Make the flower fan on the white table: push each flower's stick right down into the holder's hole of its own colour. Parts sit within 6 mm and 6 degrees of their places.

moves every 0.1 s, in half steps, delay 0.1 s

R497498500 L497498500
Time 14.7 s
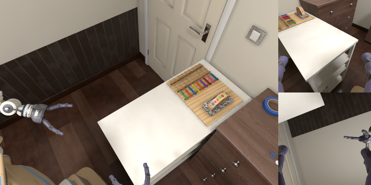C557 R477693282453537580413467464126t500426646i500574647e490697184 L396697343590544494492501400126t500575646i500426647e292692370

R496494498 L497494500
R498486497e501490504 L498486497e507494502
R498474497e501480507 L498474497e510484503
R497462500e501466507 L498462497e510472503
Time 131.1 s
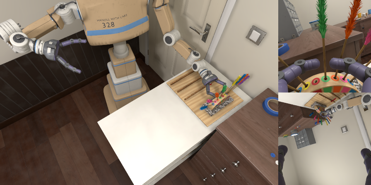C557 R422643395593537504510467594126t500426646i500574647e332649430 L605727397540506409411524462014t500516630i500485631e536708500

L476514585529492523500
L481522589542486533500
L484526586547484537500
L487528587548484538500
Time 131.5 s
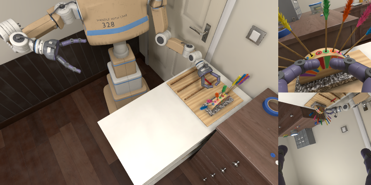C557 R422643396593537503510467594126t500426646i500574647e332649430 L600732414543533416410517460014t500516630i500485631e524714508

L487530587548486538500
L488530588549486540500
L488530588552484540500
L489530586552484540500
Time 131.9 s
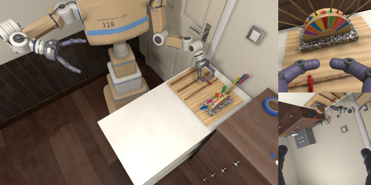C557 R422643396593537503510467594126t500426646i500574647e332649430 L597739432537569438411508456014t500516630i500485631e524714508

L487530584552486540500
L490530581548486538500
L493530575544486534500
L493532562538488529500
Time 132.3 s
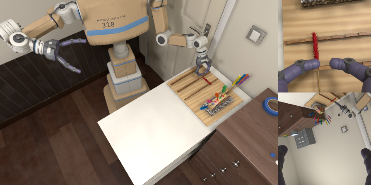C557 R422643395593537503510467594126t500426646i500574647e332649430 L594747450520593470415502448014t500516630i500485631e532712506

L495530539526494520500
L499528521513496510500
L501518507
L500506503501500502500
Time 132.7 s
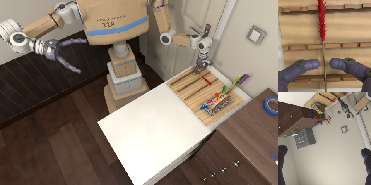C557 R422643395593537503510467594126t500426646i500574647e332649430 L593753457510598485417501444014t500516630i500485631e536711507

hold
hold
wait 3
L501500502
hold
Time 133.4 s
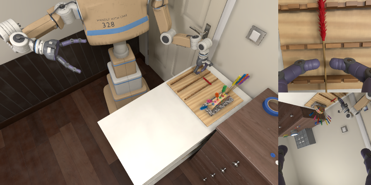C557 R422643396593537503510467594126t500426646i500574647e332649430 L593754457510598486417500445014t500516630i500485631e536711506

hold
hold
L501512502
L502526503
L501528504
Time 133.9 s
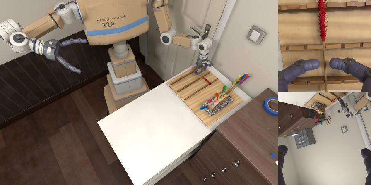C557 R422643396593537503510467594126t500426646i500574647e332649430 L593755457510599486417500445014t500516630i500485631e536711507

L501522504
L501514502
L501508502
hold
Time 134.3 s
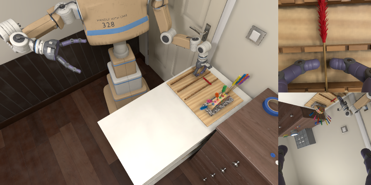C557 R422643396593537503510467594126t500426646i500574647e332649430 L594760457510599486417500445014t500516630i500485631e536712508

hold
hold
Lt500494500i500505500
hold
Li500505500
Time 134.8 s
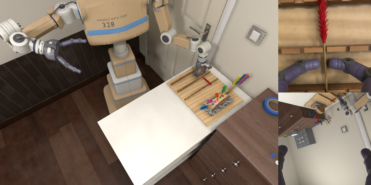C557 R422643396593537503510467594126t500426646i500574647e332649430 L593761457510598486417500445007t500512630i500488631e536712508

Lt500496500i500505500
Lt500497500i500505500
Lt500497500i500505500
Lt500500499i500503498
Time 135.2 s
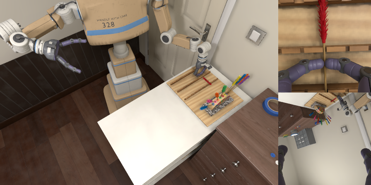C557 R422643396593537503510467594126t500426646i500574647e332649430 L593761457510598486417500445000t500508630i500492631e536712508

Lt500496496i500508494
Lt500493494i500513490
Li500512492
Lt500492496
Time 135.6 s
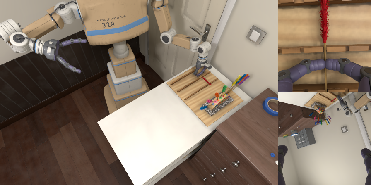C557 R422643395593537503510467594126t500426646i500574647e332649430 L593761457510598486417500445000t500508629i500494629e536712508

Lt500492496i500512493
Lt500492495i500513492
L500500503t500492495
hold
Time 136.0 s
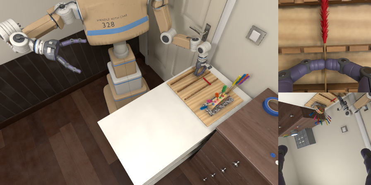C557 R422643396593537503510467594126t500426646i500574647e332649430 L593761457510599486417500445000t500507629i500494629e536712508

L500488503
L500470503
L504446492493500495500
L507428477483500488500
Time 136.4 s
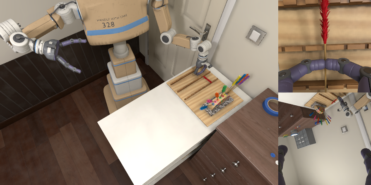C557 R422643395593537503510467594126t500426646i500574647e332649430 L594755457511598484417500445000t500507629i500495629e536711507

L512420454468500479500
L516424434456500471500
L521430420447500465500
L523432416443500461500e462508500
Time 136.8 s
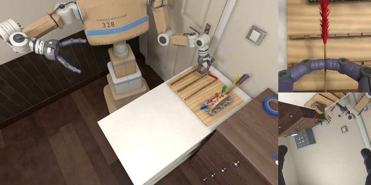C557 R422643396593537503510467594126t500426646i500574647e332649430 L597740443528586458417500444000t500507629i500495629e529712504

L524430415442500459500e468508508
L524432415441500460500e477508510
L526434413441500460500
L526434413441500460500
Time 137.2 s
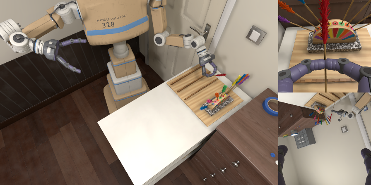C557 R422643396593537503510467594126t500426646i500574647e332649430 L602727426546557432417500444000t500507629i500495629e524713505

L526434413442500459500
L526438413443500461500
L526452420451500467500
L529474431467500478500
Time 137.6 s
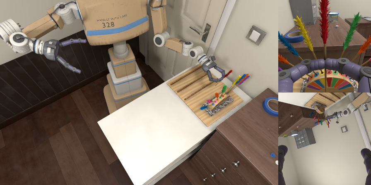C557 R422643395593537503510467594126t500426646i500574647e332649430 L608712406555510417417500444000t500507629i500495629e526711500

L531496445483500488500
L524512466493500495500
L515514483
L505508496
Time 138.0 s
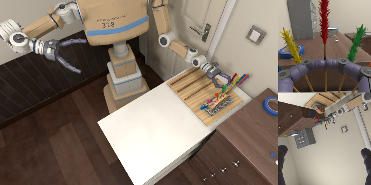C557 R422643395593537503510467594126t500426646i500574647e332649430 L612713397556499417417500444000t500507629i500495629e533706494

hold
hold
hold
L504506502500500503500
L504512502498500504500
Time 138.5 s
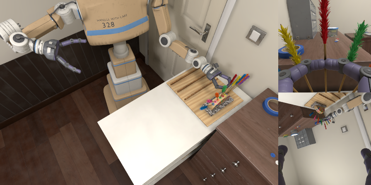C557 R422643395593537503510467594126t500426646i500574647e332649430 L612714396556500417417500444000t500507629i500495629e533706494

L504512502
L502506503
L501504504
L500504503
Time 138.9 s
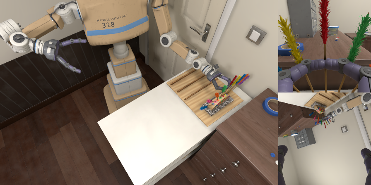C557 R422643395593537503510467594126t500426646i500574647e332649430 L613716396556500417417498444000t500507629i500495630e534706494

L500504503
L500502503
L501504504
L500504503
